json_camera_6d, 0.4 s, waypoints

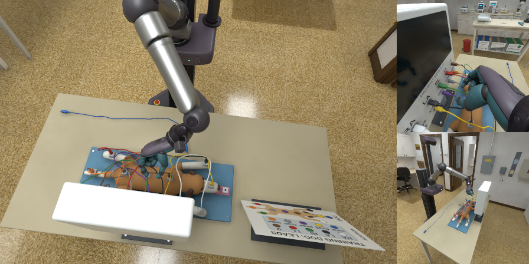R -146 134 792, -13 88 46, -99 -16 2, 12, tips 15 28 124, 15 66 125, 7 43 74, -10 40 66, -22 40 59. Base. Camera 1079, 5 -44 -90
{"arm": {"position": [-0.146, 0.134, 0.792], "rotation": [-0.092, 0.453, -0.887, -0.987, -0.162, 0.019], "gripper": 0.012, "thumb": [0.015, 0.028, 0.124], "index": [0.015, 0.066, 0.125], "middle": [0.007, 0.043, 0.074], "ring": [-0.010, 0.040, 0.066], "little": [-0.022, 0.040, 0.059]}, "base": [0.000, 0.000, 0.000]}

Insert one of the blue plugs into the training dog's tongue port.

{"arm": {"position": [-0.075, 0.030, 0.922], "rotation": [-0.014, 0.448, -0.894, -0.997, -0.078, -0.024], "gripper": 0.012, "thumb": [0.015, 0.028, 0.124], "index": [0.015, 0.066, 0.125], "middle": [0.006, 0.044, 0.074], "ring": [-0.010, 0.040, 0.066], "little": [-0.021, 0.040, 0.059]}, "base": [0.000, 0.000, 0.000]}
